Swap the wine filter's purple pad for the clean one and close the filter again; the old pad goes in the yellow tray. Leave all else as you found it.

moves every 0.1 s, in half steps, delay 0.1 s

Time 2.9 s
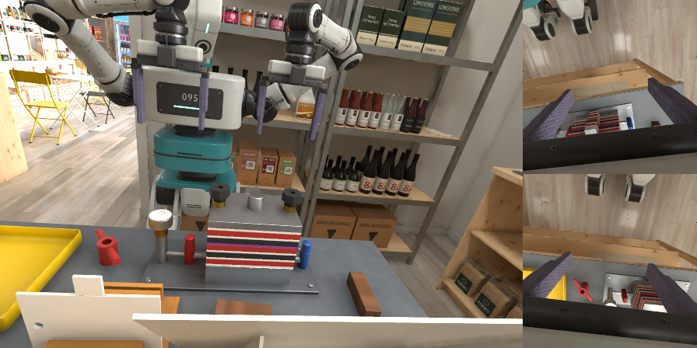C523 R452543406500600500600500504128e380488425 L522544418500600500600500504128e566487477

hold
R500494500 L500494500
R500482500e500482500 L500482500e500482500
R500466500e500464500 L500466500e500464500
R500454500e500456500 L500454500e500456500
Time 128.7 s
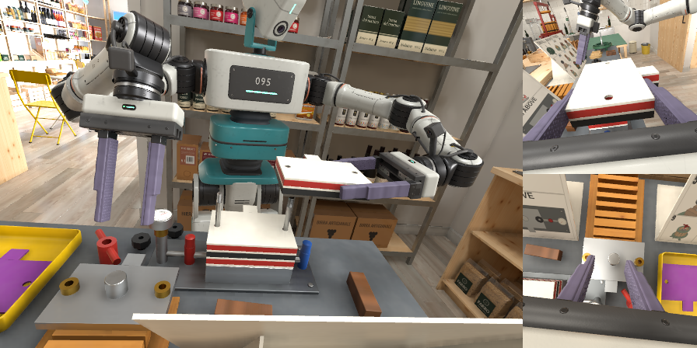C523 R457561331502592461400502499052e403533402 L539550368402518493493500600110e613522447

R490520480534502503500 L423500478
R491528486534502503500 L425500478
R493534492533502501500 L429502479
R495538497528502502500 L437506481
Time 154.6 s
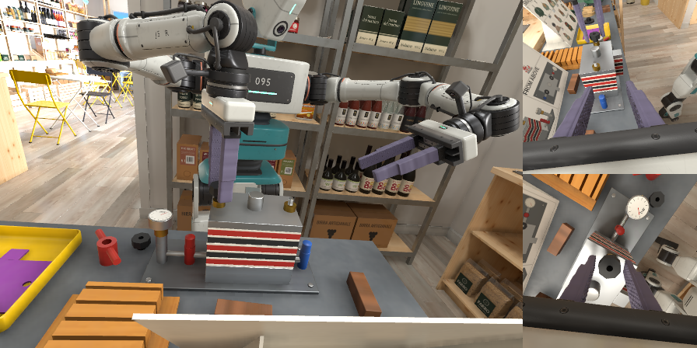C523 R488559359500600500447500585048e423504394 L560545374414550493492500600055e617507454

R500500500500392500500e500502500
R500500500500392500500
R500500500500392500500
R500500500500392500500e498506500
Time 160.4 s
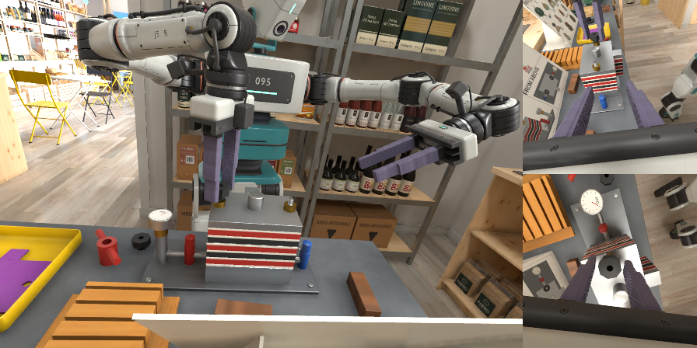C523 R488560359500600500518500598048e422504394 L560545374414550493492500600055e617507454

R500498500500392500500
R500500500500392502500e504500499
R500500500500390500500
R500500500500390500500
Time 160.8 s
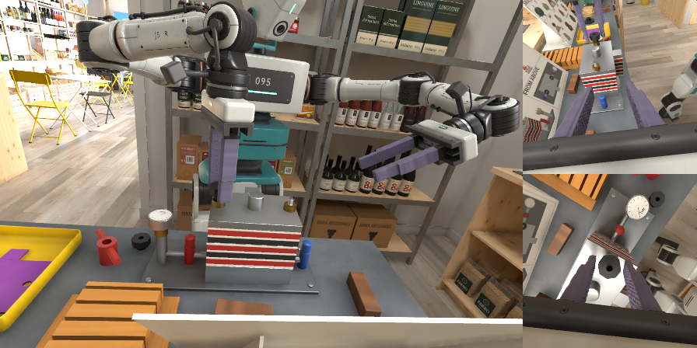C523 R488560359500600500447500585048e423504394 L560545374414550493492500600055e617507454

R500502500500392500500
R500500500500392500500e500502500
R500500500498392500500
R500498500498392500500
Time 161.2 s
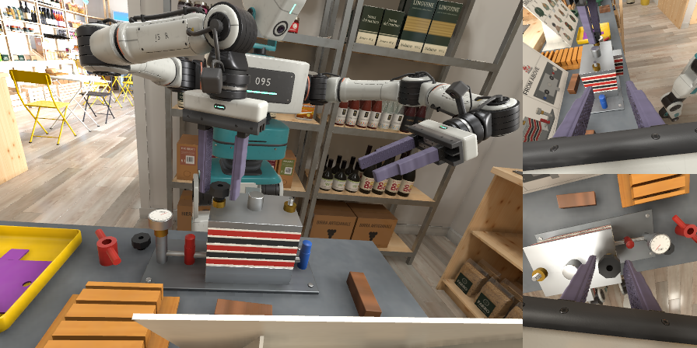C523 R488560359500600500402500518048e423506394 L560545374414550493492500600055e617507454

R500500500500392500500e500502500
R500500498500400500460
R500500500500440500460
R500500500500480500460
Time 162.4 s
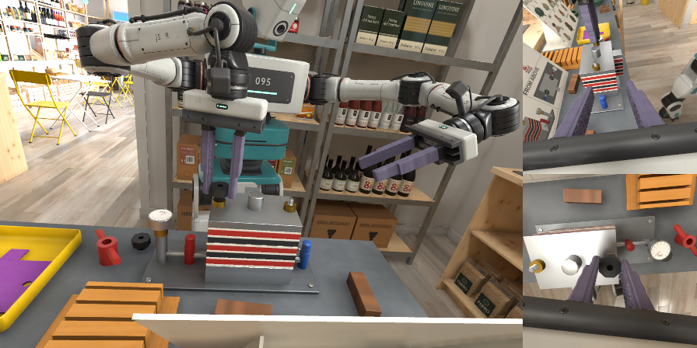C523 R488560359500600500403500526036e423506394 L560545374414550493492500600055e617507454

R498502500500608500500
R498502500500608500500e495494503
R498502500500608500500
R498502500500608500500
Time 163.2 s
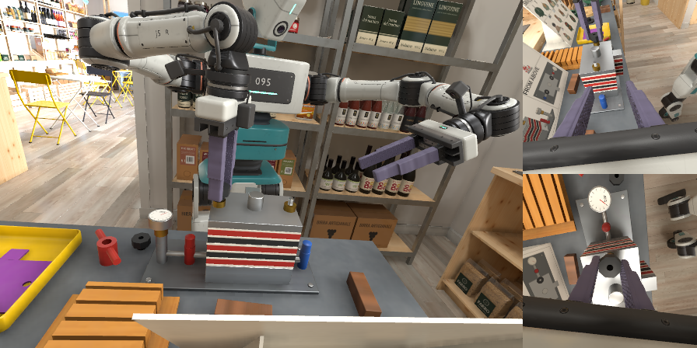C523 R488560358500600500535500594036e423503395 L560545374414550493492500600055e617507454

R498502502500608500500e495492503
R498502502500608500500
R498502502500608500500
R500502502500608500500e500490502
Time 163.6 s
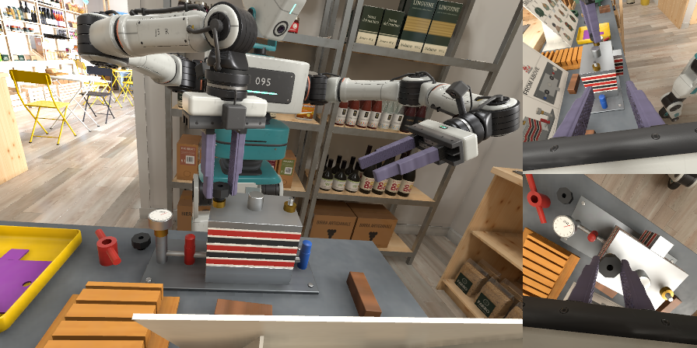C523 R488560358500600500593500537036e423502395 L560545374414550493492500600055e617507454

R500502502500608500500
R500502502500608500500
R500502502500608500500e499490504
R500502502500608500500
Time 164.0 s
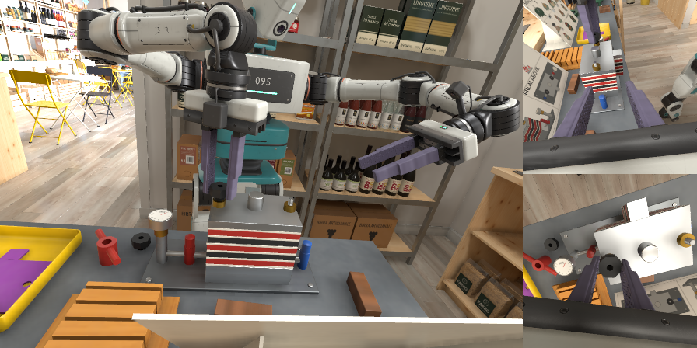C523 R488560358500600500590500456036e423500395 L560545374414550493492500600055e617506454

R500502502500608500500
R500502502500608498500e500488502
R500502500500608498500
R500502500500600500513
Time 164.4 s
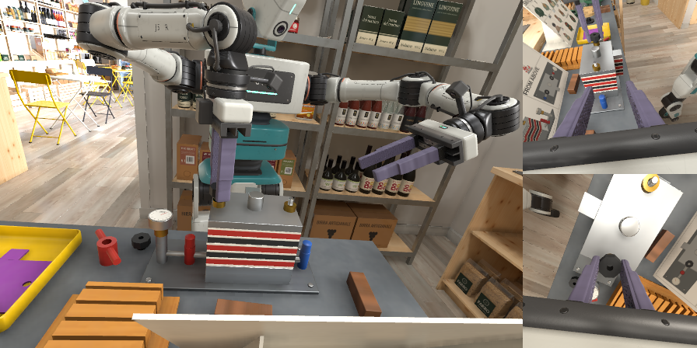C523 R488560358500600500528500404036e423498396 L560545374414550493492500600055e617507454

R500500500500562500500
R500500500500522500500
hold
hold
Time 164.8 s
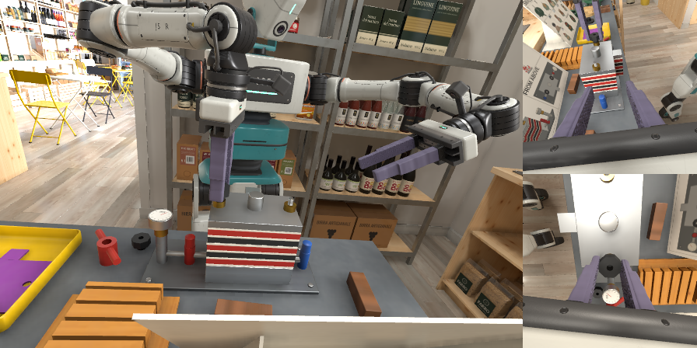C523 R488560359500600500489500401049e423497396 L560545374414550493492500600055e617507454

hold
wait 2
R500500500500454500500
R500500500500408500500e498504500
R500502500500394500500
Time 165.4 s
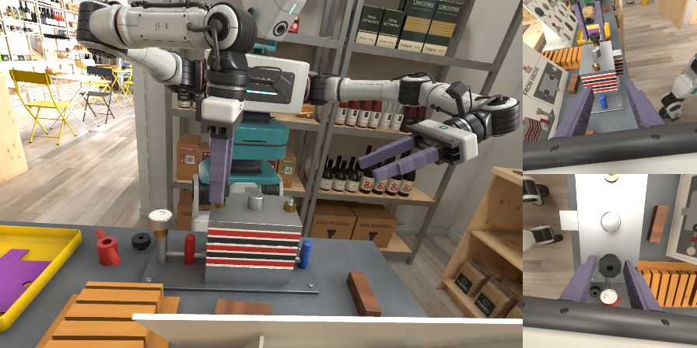C523 R488560359500600500514500401049e423498396 L560545374414550493492500600055e617507454

R500500500500392500500
R500500500500392500500
R500500500500392500500e500506498
R500502500500390500500
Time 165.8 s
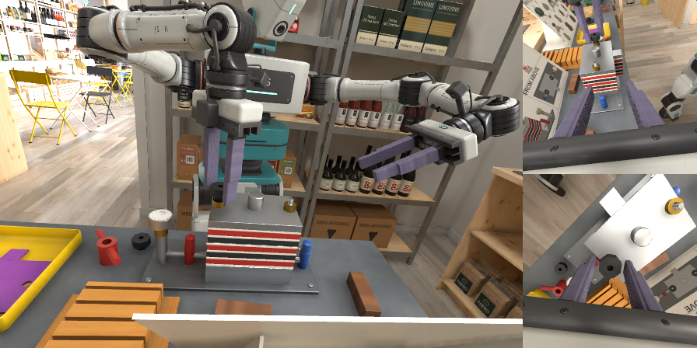C523 R488560359500600500576500435049e422500395 L560545374414550493492500600055e617507454

R500500500500390500500
R500500500500392500500e502504498
R500500500500392500500
R500500500500392500500
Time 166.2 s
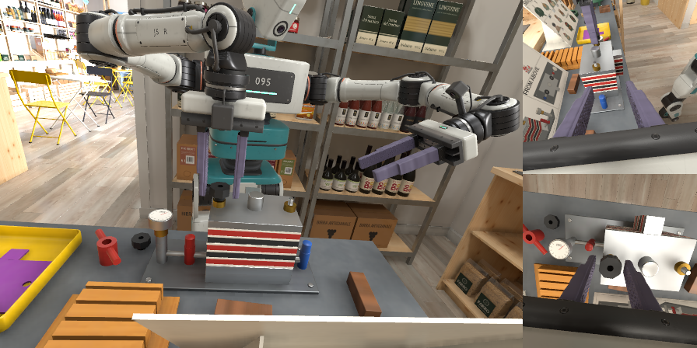C523 R488560359500600500599500514049e422501395 L560545374414550493492500600055e617507454

R500500500500392500500
R500500500498392500500e500504498
R502500500498392500500
R500500500500392502500
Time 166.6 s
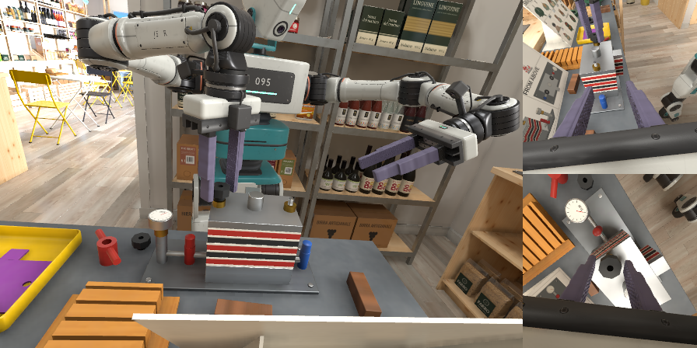C523 R488560359500600500547500588049e422504395 L560545374414550493492500600055e617507454

R500502500500392502500e504502499
R500500500500392500500
R500498500500392500500
R500500500500392500500e496504501
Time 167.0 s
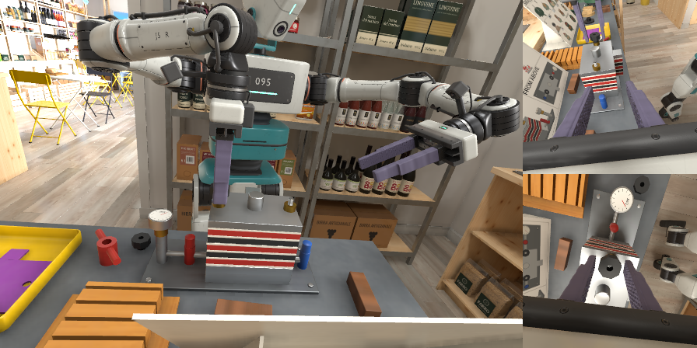C523 R488560359500600500476500597049e423504394 L560545374414550493492500600055e617507454

R500502500500390500500
R500500500500390500500
R500500500500392498500
R500500500500392500500e500502500
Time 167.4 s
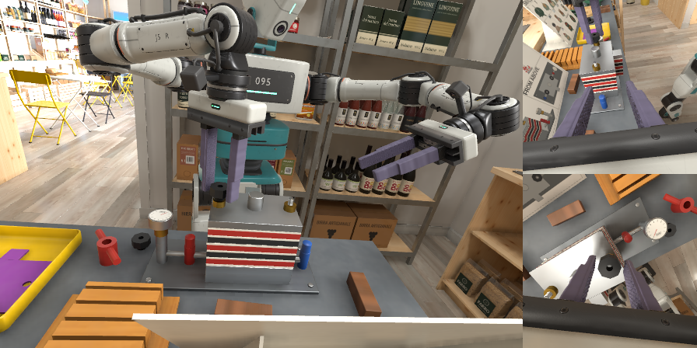C523 R488560359500600500412499547049e423506394 L560545374414550493492500600055e617507454

R500500500498392500500
R500500500498392500500
R498500500500400500460e502500498
R500500500500440500460
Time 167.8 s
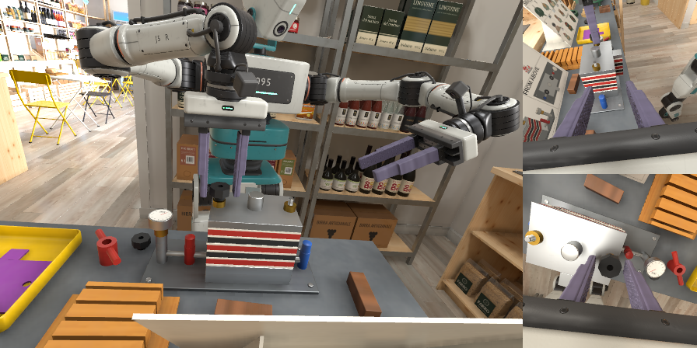C523 R488560359500600500406500466049e423507394 L560545374414550493492500600055e617507454

R502500498500480500460
R500500500
R500500500500508500462
R500500500500548500500
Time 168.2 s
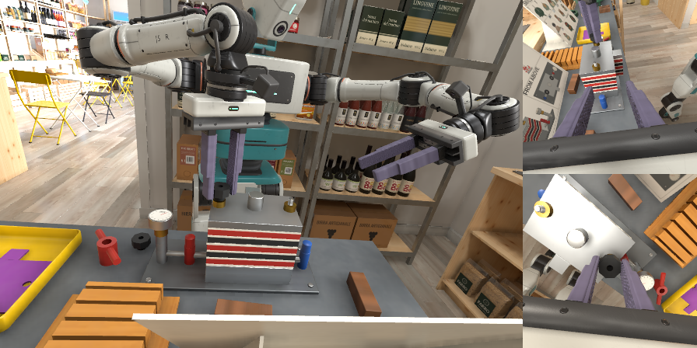C523 R488560359500600500418500442036e423507394 L560545374414550493492500600055e617507454

R500500500500588500500
R500500500500606500500e498494502
R500500500500608500500
R500500500500608500500
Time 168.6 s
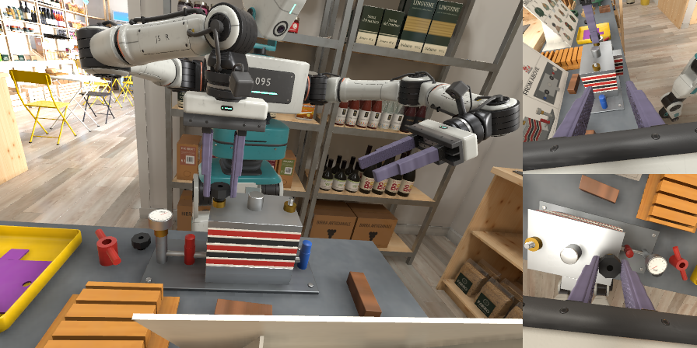C523 R488560359500600500400500494036e423506394 L560545374414550493492500600055e617507454

R500500500500608500500e500492502
R500500500500608500500
R500500500500608500500
R500500500500608500500e495494503
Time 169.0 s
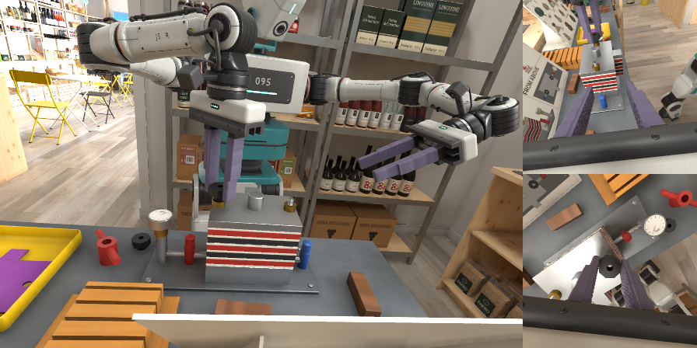C523 R488560359500600500436500577036e423505394 L560545374414550493492500600055e617507454

R500500500500608500500
R500500500500608500500
R500500500500608500500e497490504
R500500500500610500500
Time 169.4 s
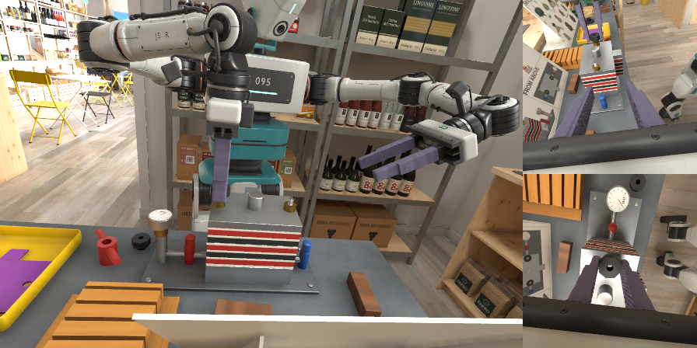C523 R488560359500600500504500600036e423504394 L560545374414550493492500600055e617507454

R500500500500610500500
R500500500500608500500
R500500500500608500500e500490502
R500500500500608500500
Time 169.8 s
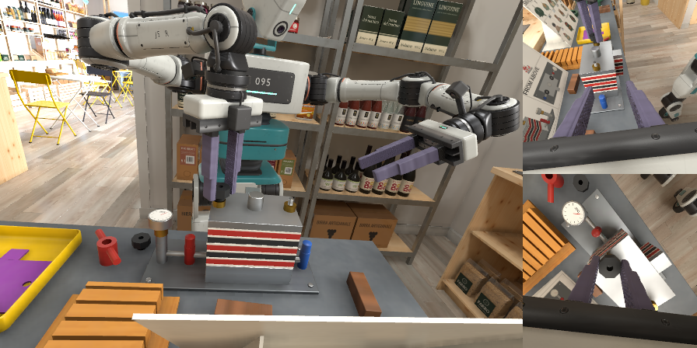C523 R488560359500600500577500564036e423503395 L560545374414550493492500600055e617507454

R500500500500608500500
R500500500500608500500e497490504
R500500500500608500500
R500500500500608500500
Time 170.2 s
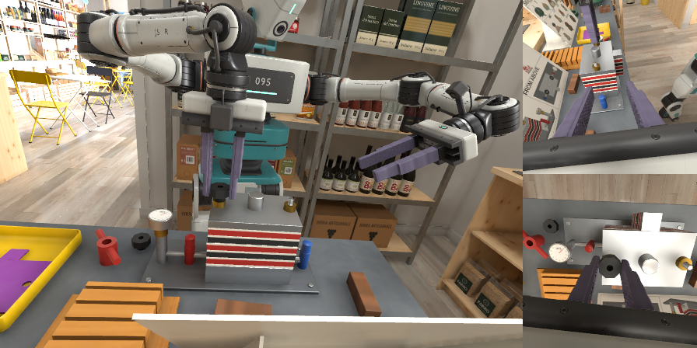C523 R488560359500600500599500486036e423501395 L560545374414550493492500600055e617507454

R500500500500608500500e497492504
R500500500500608500500
R500500500500608500500e499488504
R500500500500608500500
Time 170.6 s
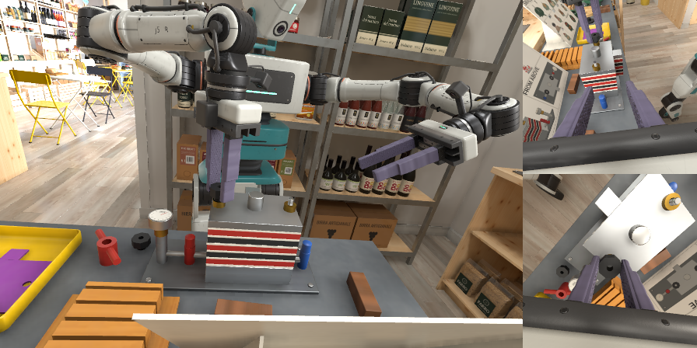C523 R488560359500600500556500417036e423499396 L560545374414550493492500600055e617507454

R500500500500602500512
R500500500500564500500
R500500500500522500500
hold
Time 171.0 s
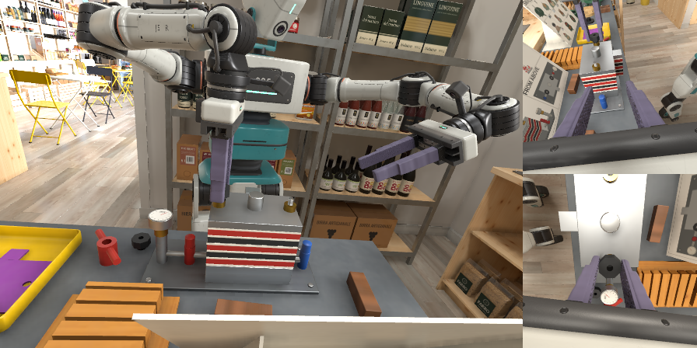C523 R488560359500600500491500400036e423498396 L560545374414550493492500600055e617507454

hold
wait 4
R498502500
hold
hold
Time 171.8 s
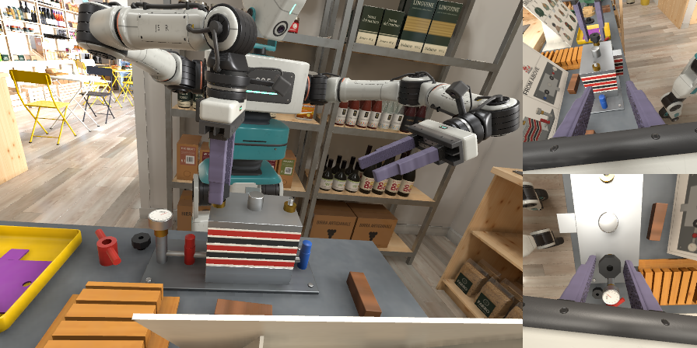C523 R488560358500600500489500401048e423498396 L560545374414550493492500600055e617507454

hold
R500500500500454500500e500500500
R500500500500408500500
R500500500500392500500
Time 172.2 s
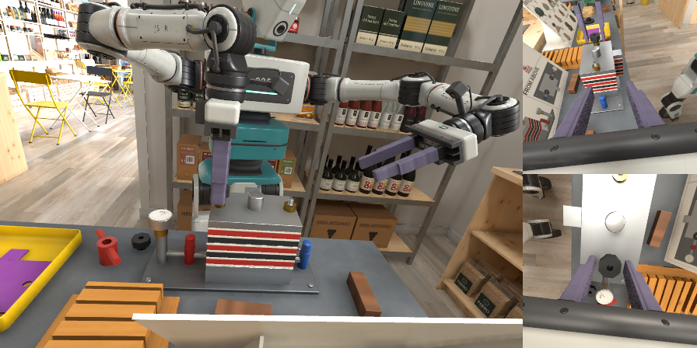C523 R488560358500600500524500403048e423498396 L560545374414550493492500600055e617507454

R500500500500392500500e500506498
R502500500500392500500
R502498500500392500500
R500500500500392500500e500506498
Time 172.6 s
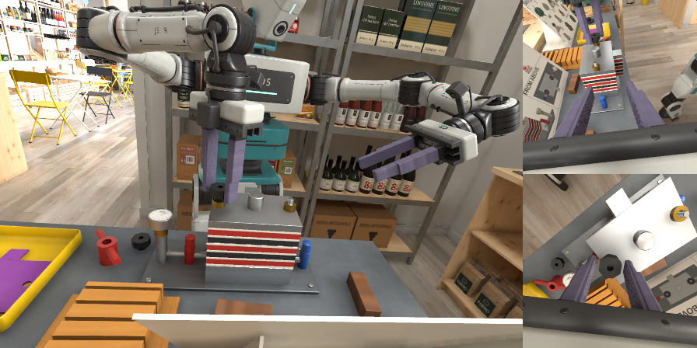C523 R488560359500600500583500444048e422500395 L560545374414550493492500600055e617507454

R498500500500392500500
R500500500500390500500
R500500500500390500500e502504498
R500500498500392500500
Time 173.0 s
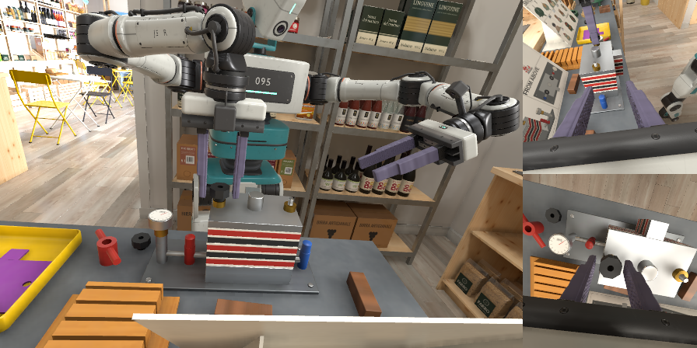C523 R488561359500600500597500524048e422502395 L560545374414550493492500600055e617507454

R500500500498392500500
R500502500498392500500
R500500500500392502500e502506498
R500500500500392502500
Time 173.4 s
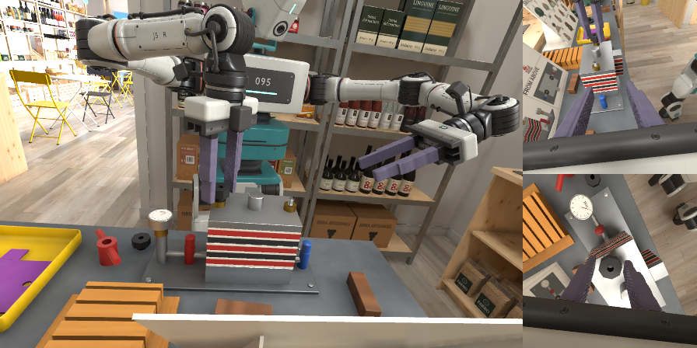C523 R488560358500600500547500588048e422504395 L560545374414550493492500600055e617507454

R502500500500392500500e500502500
R500500500500392500500
R500498500500392500500
R500500500500392500500e500504500
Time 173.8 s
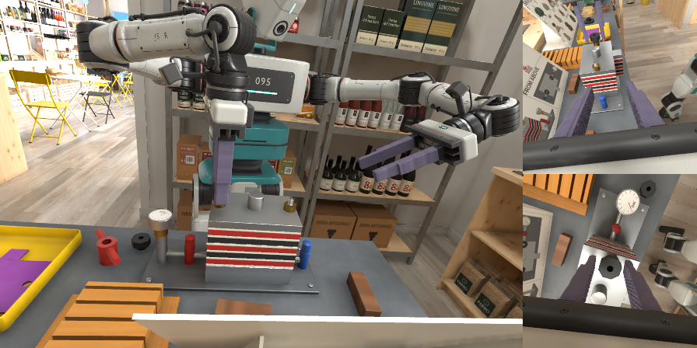C523 R488560358500600501457499590048e423505394 L560545374414550493492500600055e617507454

R500502500498392500500
R500500500498392500500
R500500500500390500500e498506500
R500500500500390500500
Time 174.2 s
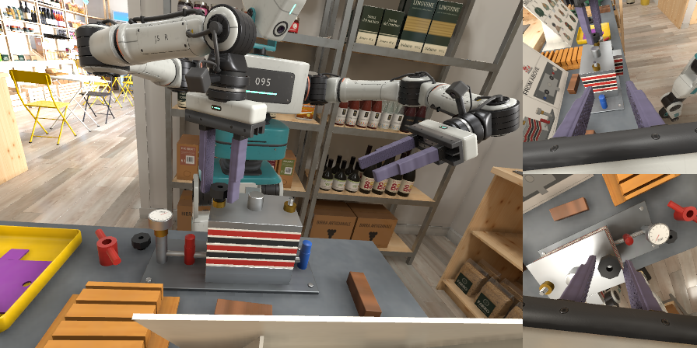C523 R488560358500600500404500528048e423506394 L560545374414550493492500600055e617507454

R500500500500392500500
R500500500500392500500e498500502
R500500500500400500460
R500500500500440500460
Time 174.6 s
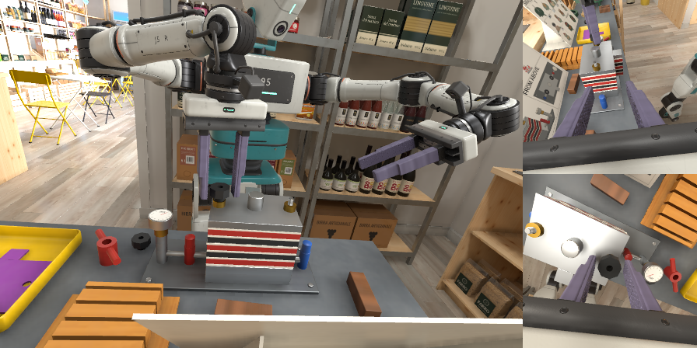C523 R488560358500600500410500457048e423507394 L560545374414550493492500600055e617507454

R500500500500480500460
R500500500500498500500
R500500500500508500460
R498500498500546500490
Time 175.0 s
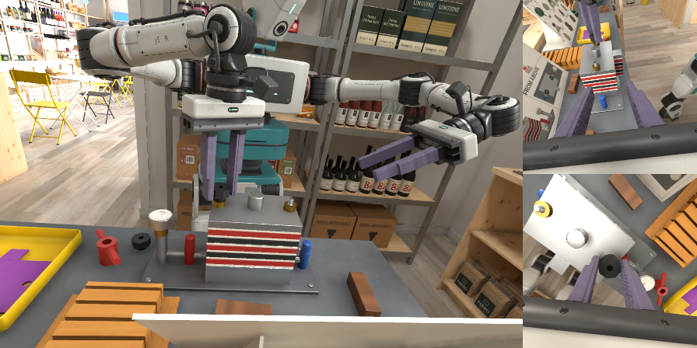C523 R488560359500600500417500444037e423507394 L560545374414550493492500600055e617507454

R498500498500586500490
R498500498500602500490e498494502
R498500500500604500500
R498500500500606500500
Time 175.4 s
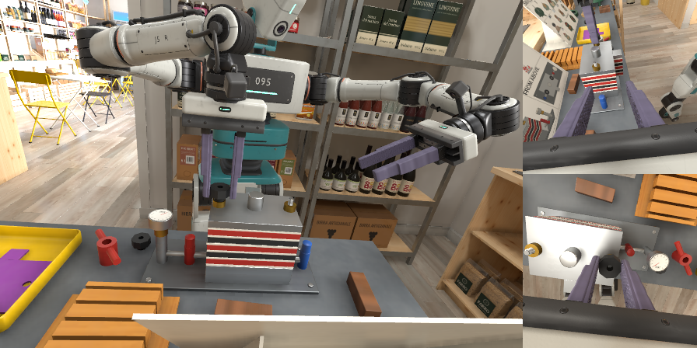C523 R488560359500600500400500502037e423507394 L560545374414550493492500600055e617507454

R498500500500606500500e498494502
R498500500500604500500
R498500500500604500500e502490500
R498500500500604500500
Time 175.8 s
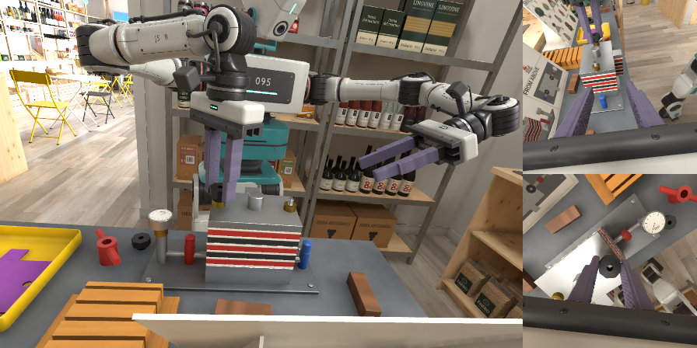C523 R488560359500600500432500573037e423506394 L560545374414550493492500600055e617507454

R498500500500604500500
R498500500500604500500e500490502
R498500500500604500500
R498500500500604500500
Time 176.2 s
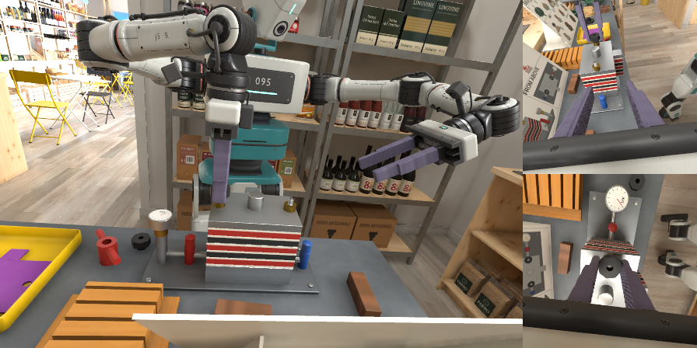C523 R488561359500600500515500599037e423504394 L560545374414550493492500600055e617507454

R498500500500604500500
R498500500500604500500e500490502
R498500500500604500500
R498500500500604498500
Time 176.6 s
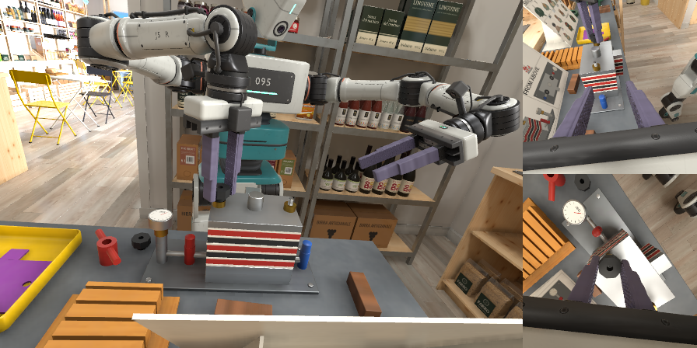C523 R488561358500600500582500558037e423503395 L560545374414550493492500600055e617507454

R498500500500606498500e498494502
R498500500500606500500
R500500500500604498500e500488502
R500500500500604498500
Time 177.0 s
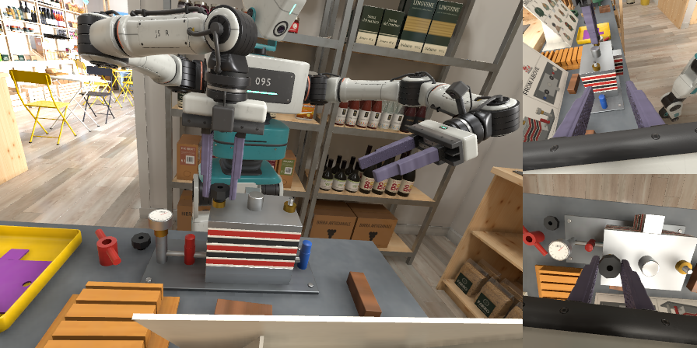C523 R488561358500600500600500491037e423502395 L560545374414550493492500600055e617507454

R500500500500606500500
R500500500500606500500
R500500500500598500500e499488504
R498500500500562500500
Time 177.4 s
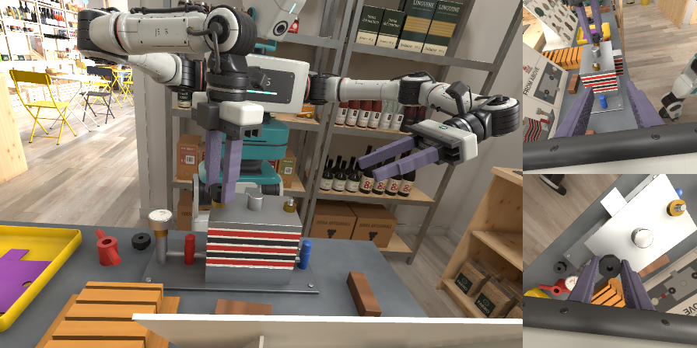C523 R488561358500600500558500418037e423499395 L560545374414550493492500600055e617507454

R500500500500524500500
hold
hold
R500500500500550500500
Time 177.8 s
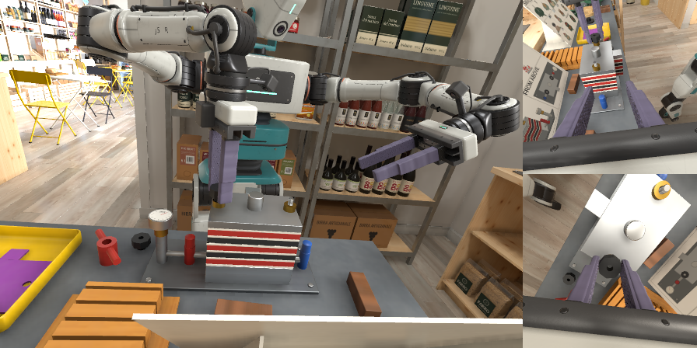C523 R488561359500600500550500413037e423499396 L560545374414550493492500600055e617507454

R500500500500588500500
R500500500500562500500
R500500500500524500500
hold
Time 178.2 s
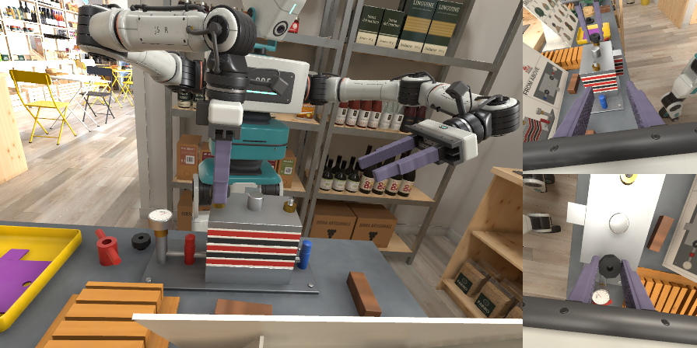C523 R488561359500600500511500401037e423499396 L560545374414550493492500600055e617507454

hold
R500500500500504500512
hold
hold
hold
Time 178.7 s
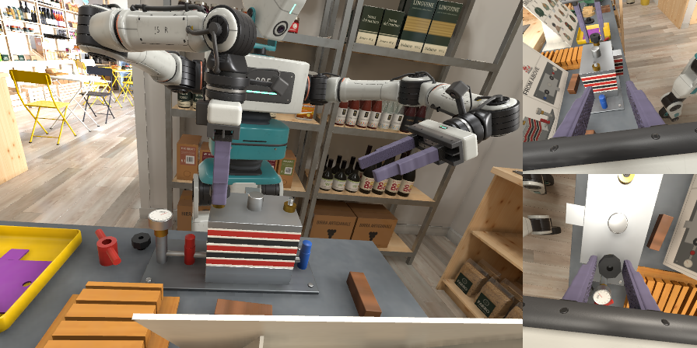C523 R488561359500600500510500400049e423499396 L560545374414550493492500600055e617507454

R500496500500500500500
R500480500
R500464500500496500500e505478505
R496464501500482500500
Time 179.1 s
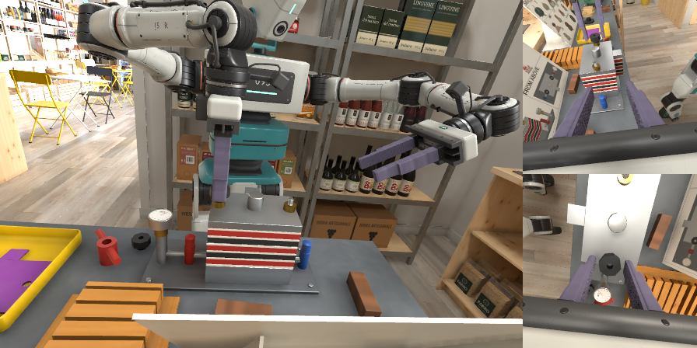C523 R488558358500600500510500400049e423498396 L560545374414550493492500600055e617507454

R489472502500468500500
R481480502500464500500
R474486505500464500500
R472492506500464500500
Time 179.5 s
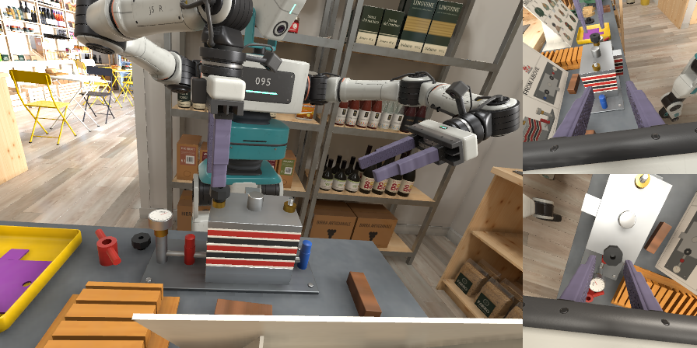C523 R484552359500600500536500407049e420495397 L560545374414550493492500600055e617507454

R470498506500462500500
R470502506500462500500
R470502506500464500500
R468502506500464502500
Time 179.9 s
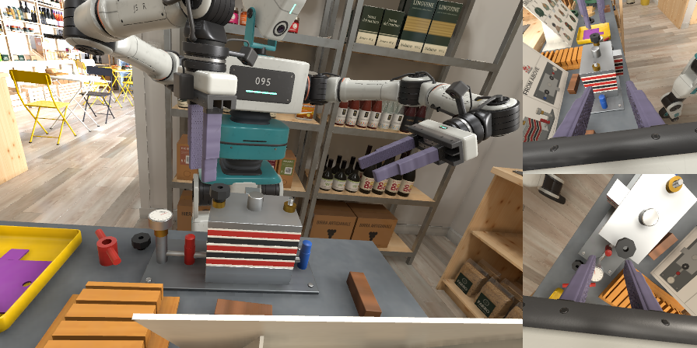C523 R478551360501600500558500419049e415496398 L560545374414550493492500600055e617507454

R468502506500464502500e476500509
R470502506502464500500
R470500506502464500500
R470500506500464500500
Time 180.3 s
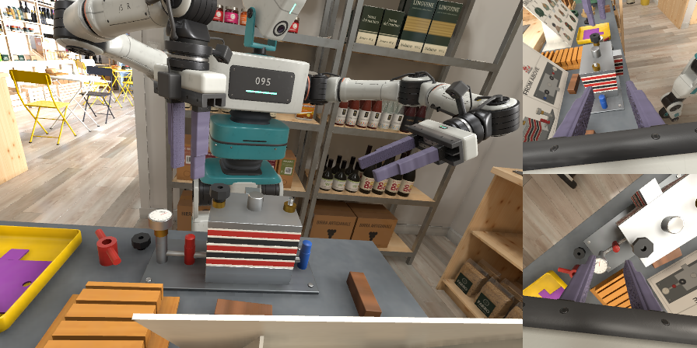C523 R471552362500600500579500439049e409497401 L560545374414550493492500600055e617507454

R470500506500464500500
R470502508500464500500
R470502506500464500500
R470502506500464500500
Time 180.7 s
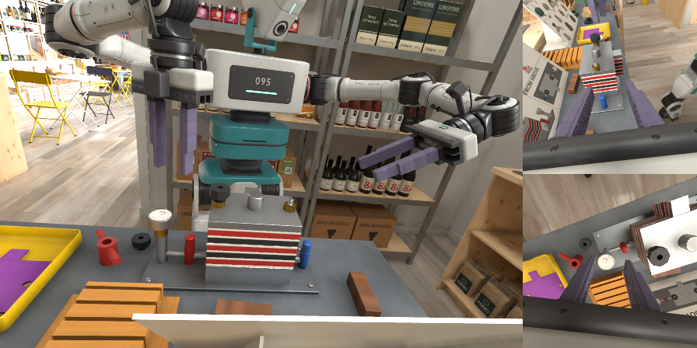C523 R464552363500600500593500463049e403500403 L560545374414550493492500600055e617507454

R470502506500464500500
R470504506500462502500e479504512
R470508506500462502500e479502514
R472510506500464500500
